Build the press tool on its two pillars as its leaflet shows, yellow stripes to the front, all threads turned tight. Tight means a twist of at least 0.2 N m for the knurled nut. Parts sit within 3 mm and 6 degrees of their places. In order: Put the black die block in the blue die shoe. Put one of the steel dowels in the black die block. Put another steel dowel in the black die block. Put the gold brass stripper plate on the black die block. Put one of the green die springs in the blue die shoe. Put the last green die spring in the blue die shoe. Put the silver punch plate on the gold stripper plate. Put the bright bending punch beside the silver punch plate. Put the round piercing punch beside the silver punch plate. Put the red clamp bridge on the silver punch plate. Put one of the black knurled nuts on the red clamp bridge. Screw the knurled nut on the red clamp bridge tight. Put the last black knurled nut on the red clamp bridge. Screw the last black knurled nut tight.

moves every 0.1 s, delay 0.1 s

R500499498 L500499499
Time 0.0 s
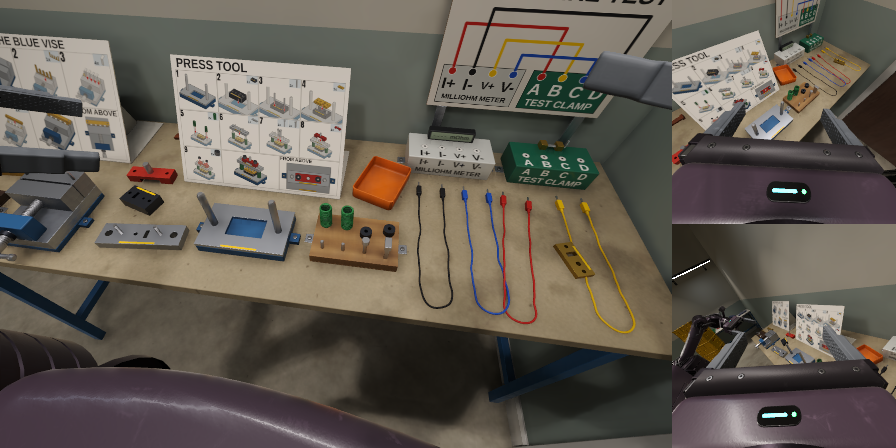C552 R551524309423507564561537570110e621583230 L431552329572551548555501416110e382552226

R500498498 L500498499
R501493499e500494500 L501493498e500494500
R501487499e500488500 L501487498e500487500
R500482498e500482500 L500481498e500482501
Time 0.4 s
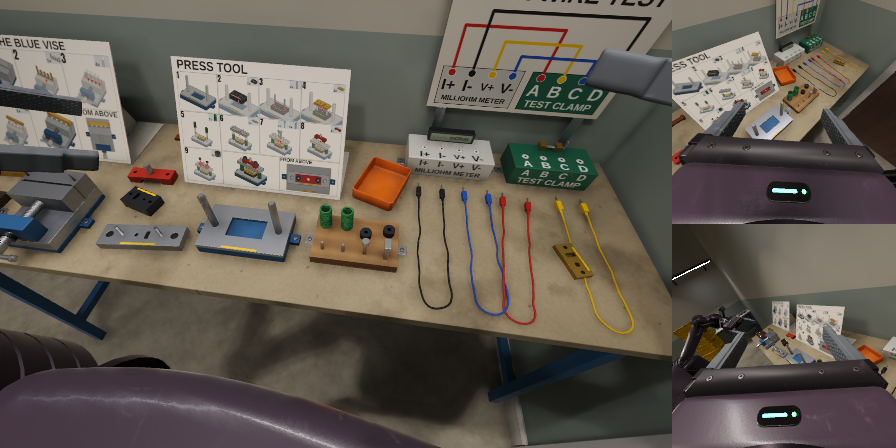C552 R552524309423507564561537570110e621583230 L431551329572551548555501416110e382553226

R500477498e501478501 L500477498e499479502
R500474498e502475502 L500474499e499477502
R500477499e501478501 L500477499e499479502
R501478499e500479501 L500478499e499480501
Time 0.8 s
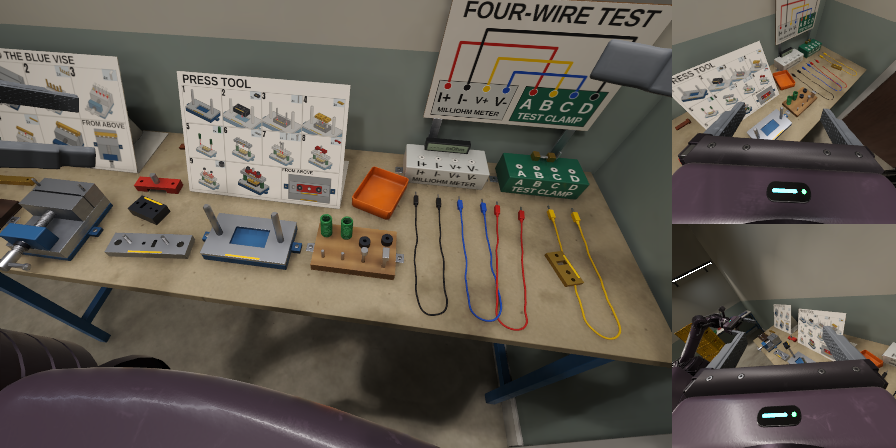C552 R551522309423507564561537570110e622582231 L431550329572551548555501416110e381553227

R501480498e499481500 L501480499e500480500
R500481498e499481499 L501481498e500480500
R500478498e500479500 L500478498e500479500
R500478498e500478501 L500477498e500478501
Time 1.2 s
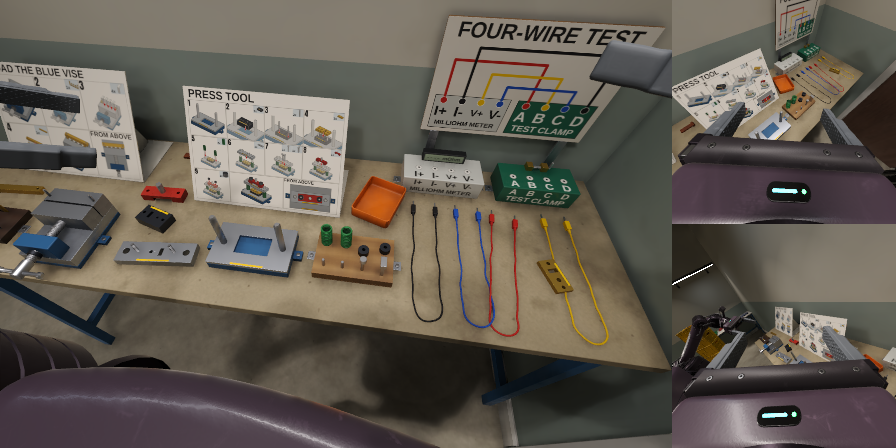C552 R551523309423507564561537570110e622583231 L431550329572551548555501416110e381553227

R500479499e500480500 L500479499e500479501
R500480499e500481499 L500480499e500480500
R501480498e500480500 L500479499e500480501
R501480498e500480500 L501479498e500480501
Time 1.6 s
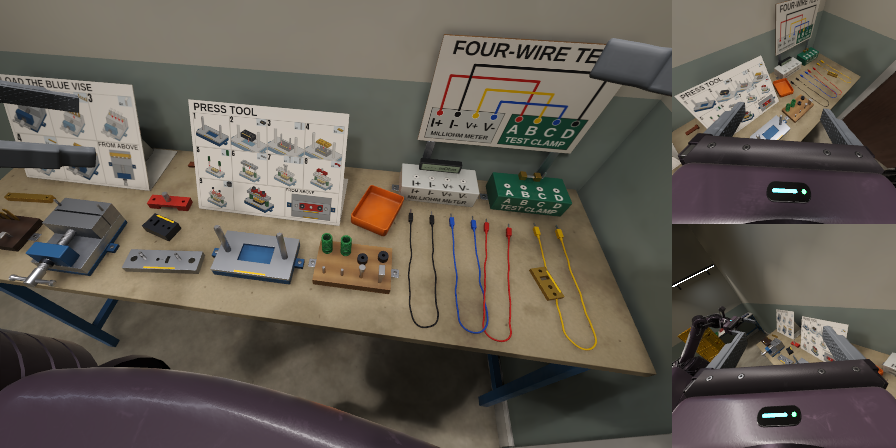C552 R551522309423507564561537570110e622582231 L431550329572551548555501416110e381553227

R500480498e500480500 L501480498e500480500
R500481498e500481500 L500481498e500481500
R500482498e499483499 L500482499e500482500
R500486499e497486497 L500486499e501482499
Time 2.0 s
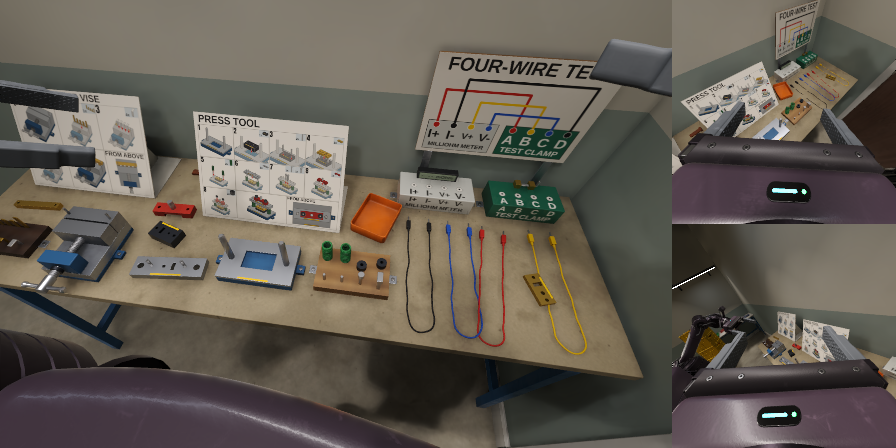C552 R551522309423507564561537570110e622582231 L431550329572551548555501416110e381553227

R500492499 L500493498e501489498
R501498498
hold
L501498499
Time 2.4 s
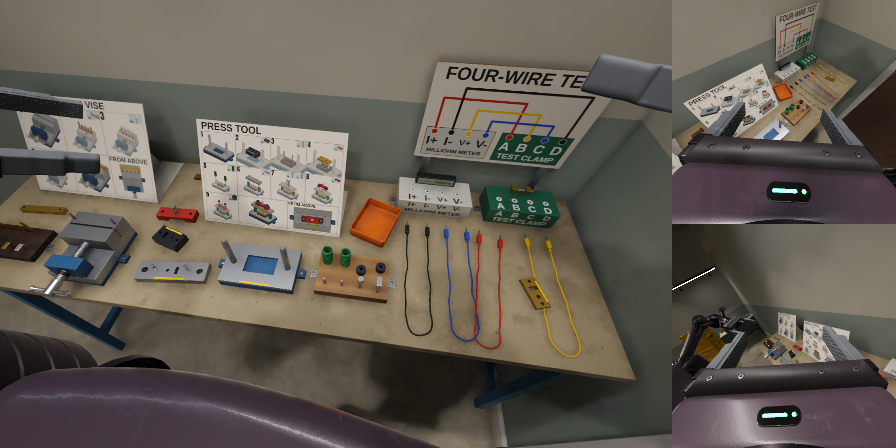C552 R551524309423507564561537570110e621583230 L431552329572551548555501416110e382552226

hold
hold
B500502501
B500508502
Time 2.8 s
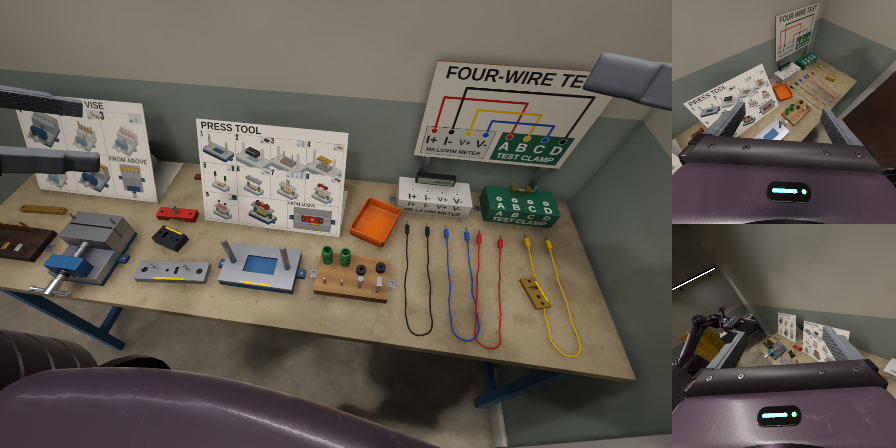C552 R551524309423507564561537570110e621583230 L431552329572551548555501416110e382552226

B499517505
B499525508
B499533510
B499540512
